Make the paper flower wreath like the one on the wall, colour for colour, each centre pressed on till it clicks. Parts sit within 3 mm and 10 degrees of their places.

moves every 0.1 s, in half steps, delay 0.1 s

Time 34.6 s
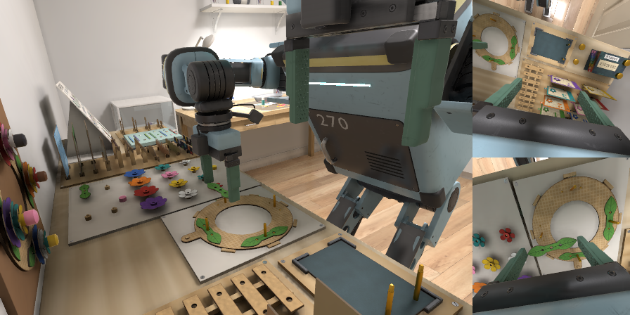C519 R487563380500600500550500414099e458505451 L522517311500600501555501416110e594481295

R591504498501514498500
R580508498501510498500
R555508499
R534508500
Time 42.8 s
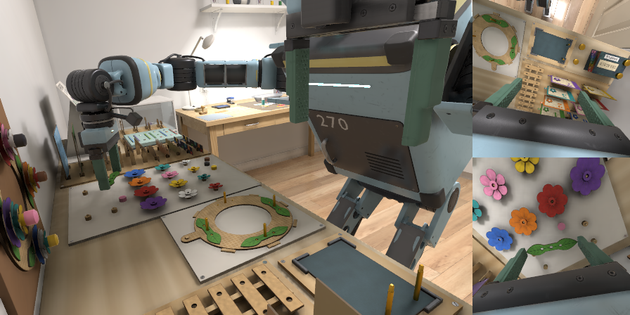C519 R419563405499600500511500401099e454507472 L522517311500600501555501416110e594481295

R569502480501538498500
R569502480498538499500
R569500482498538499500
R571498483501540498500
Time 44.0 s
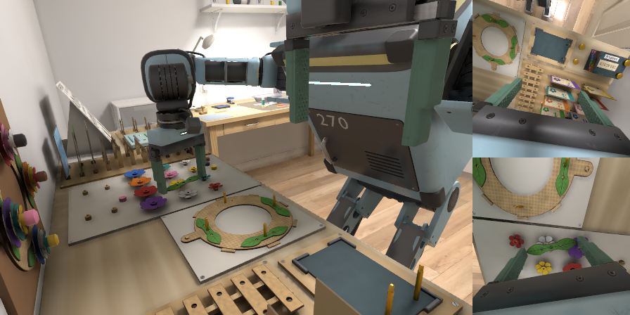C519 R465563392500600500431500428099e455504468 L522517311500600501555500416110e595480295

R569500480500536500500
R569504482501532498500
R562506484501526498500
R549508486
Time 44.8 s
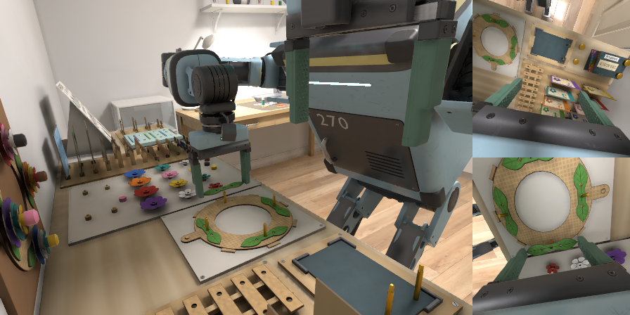C519 R485565386500600500413500451099e457504456 L522517311500600501555500416110e594480295

hold
R499504502
R499508502
R499512502
R500518500e501500498
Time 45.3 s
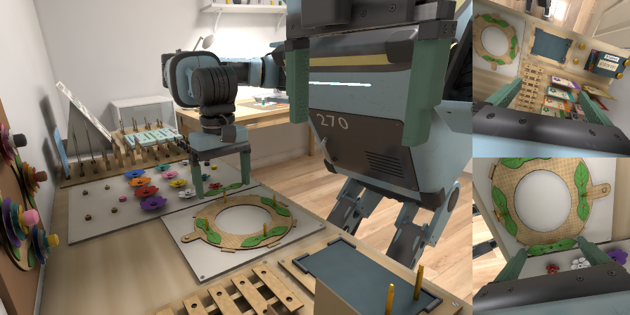C519 R485566386500600500413500451099e456505457 L522517311500600501555501416110e595480295

R500528500e501504498
R500532500e499516497 Le498504499
R500526500e497518501
R500514500e501508498
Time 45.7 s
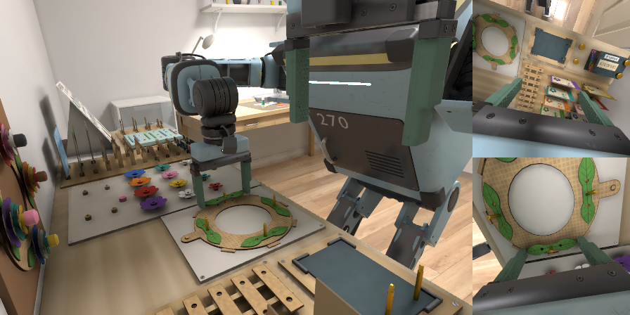C519 R485572387500600500413501451099e456506456 L522517311500600501555500416110e595480295

hold
R500502500
hold
hold
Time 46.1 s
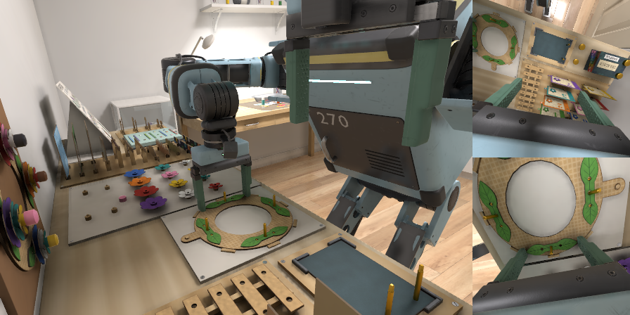C519 R485573386500600500413500450099e456507456 L522517311500600501555500416110e595480295

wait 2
R500500500500502500511
hold
R500500500500500500500
hold
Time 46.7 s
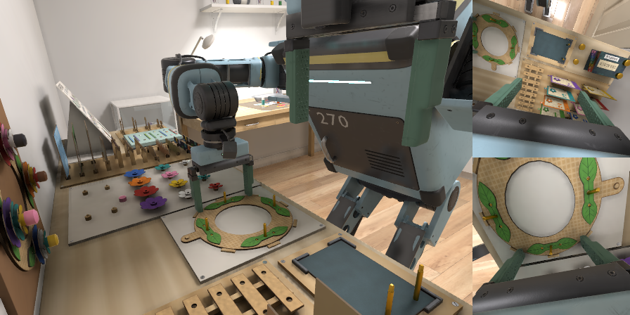C519 R485573386500600500413500451110e456507456 L522517311500600501555501416110e595480295

R500484500
R500454500
R495446503500498500460
R482464509500492500460
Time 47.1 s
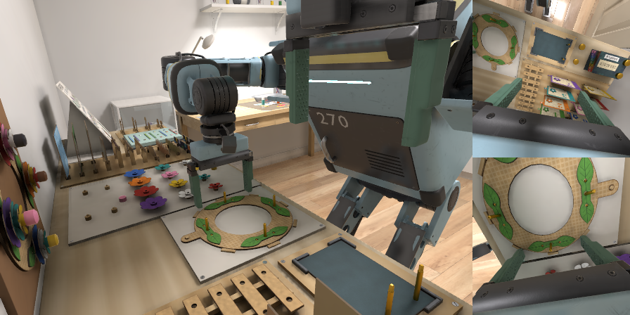C519 R485568386500600500413500451110e457505457 L522517311500600501555501416110e595480295

R470482516500484500460
R460492521500474500460
R457498524500466500460
R457500524500462500462
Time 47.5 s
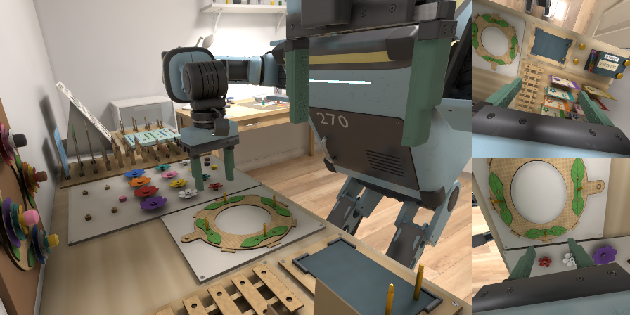C519 R479563389500600500419500441057e456503462 L522517311500600501555501416110e595480295

R457500524500460500500
R457500522500460500500
R457500524500460500500e498496533
R457500524500462500500
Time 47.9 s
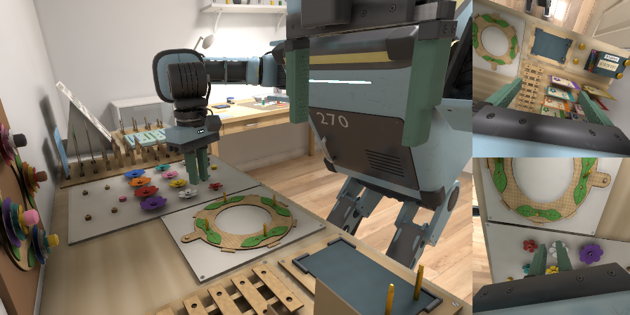C519 R470563395500600500440500420019e455504469 L522517311500600501555501416110e595480295

R457500522500462500500
R457502524500460500500
R457498522500460500500
R459500523500462500500
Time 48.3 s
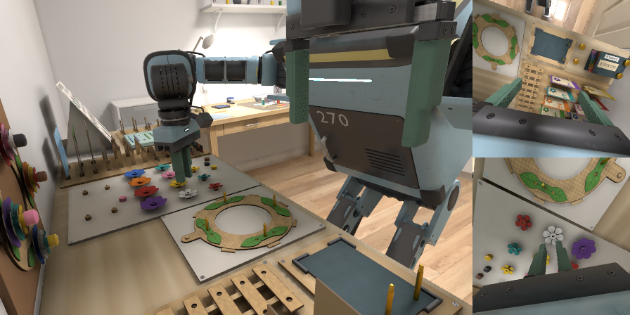C519 R461563400500600500465500406019e454504476 L522517311500600501555501416110e595480295

R459500523500462500500
R457500524500460500500
R457500524500460500500
R457500524500460500500
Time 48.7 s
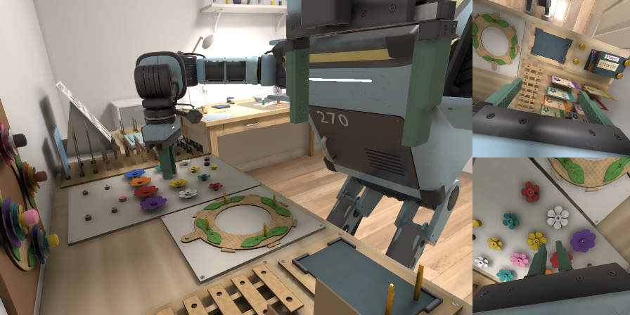C519 R452563405501600500493500400019e454505481 L522517311500600501555501416110e595480295

R457500524499462502500
R457500522499462502500
R457500522500460500500
R457500522500460500500
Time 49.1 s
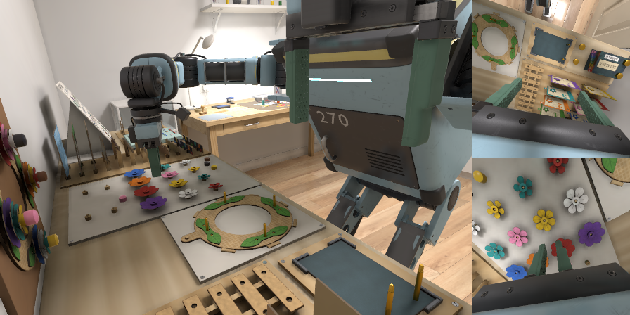C519 R442563410500600500522500403019e455506485 L522517311500600501555501416110e595480295

R459504525500466500500
R457510524500474500500
R462516521500484500500
R470518516
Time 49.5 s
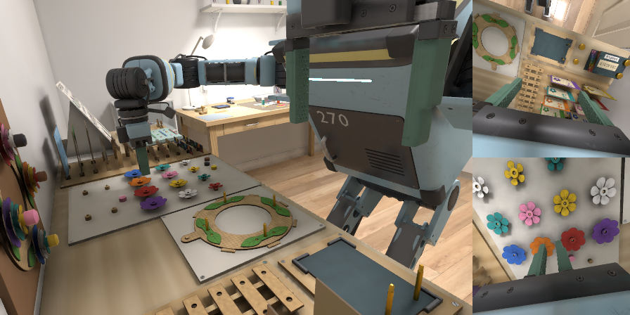C519 R433564415501600500546500411019e455508488 L522517311500600501555501416110e595480295

R482512509
R492504504
Re500490500
hold
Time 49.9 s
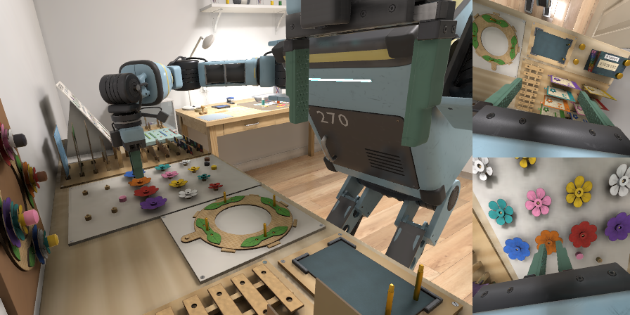C519 R429566418501600500548500413019e455509489 L522517311500600501555501416110e595480295

hold
hold
R499508504
R498516508
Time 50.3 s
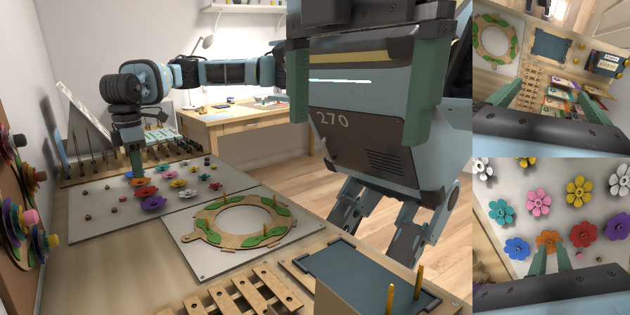C519 R429566418501600500548500412019e455508489 L522517311500600501555500416110e595480295

R498520506
R499518502
R500514500
R500508500
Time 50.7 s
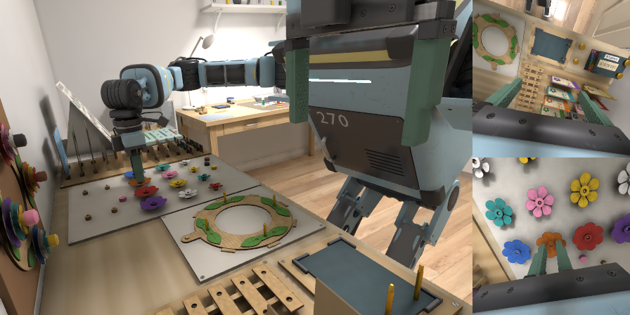C519 R429570419500600500548500412019e455509490 L522517311500600501555500416110e595480295

hold
hold
R500502500500500500497
hold
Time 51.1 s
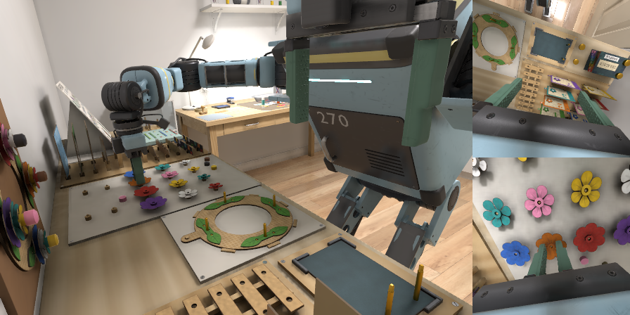C519 R429571419500600500548500412019e455510490 L522517311500600501555501416110e595480295

R500502500500500500497
hold
R500500500500500500497
hold
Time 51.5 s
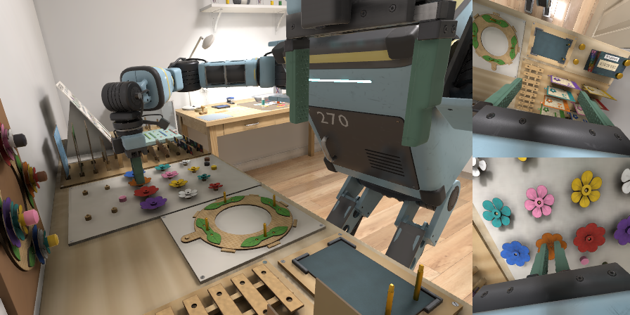C519 R429571419500600500548500412012e455510490 L522517311500600501555501416110e595480295

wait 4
R500472500
R503448499
R518452491
R538476479500504500500
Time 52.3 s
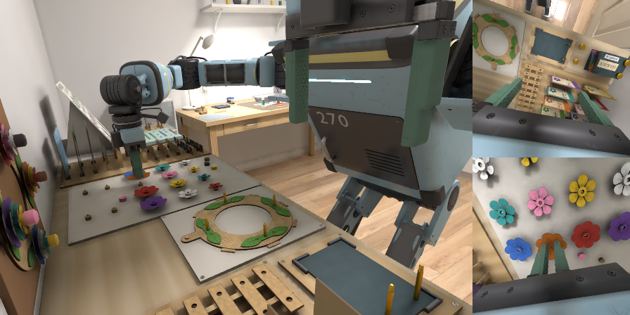C519 R429565419500600500548500412012e455508490 L522517311500600501555500416110e595480295

R562490463500512500500
R585496451500516500500
R597498447500518500500
R597500447500520500500e496492453
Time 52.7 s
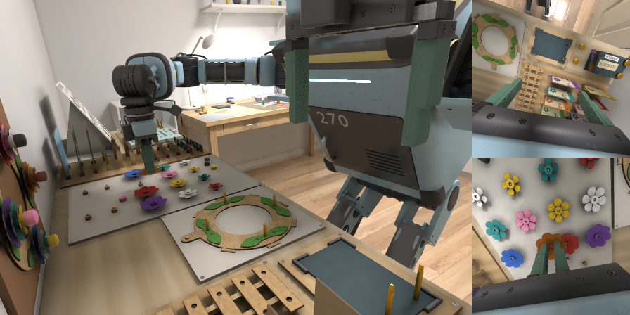C519 R441562411500600500542500409012e455506487 L522517311500600501555500416110e595480295

R595500446501520498500e497490449
R597500447501520498500e499490443
R597498445500520500500
R594502448500518500500
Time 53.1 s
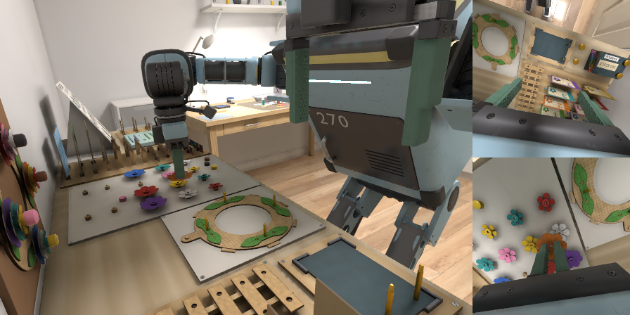C519 R462562400500600500528500404012e454504475 L522517311500600501555500416110e595480295

R587504450500516500500
R577506457501512498500
R554508469
R533508481498502499500
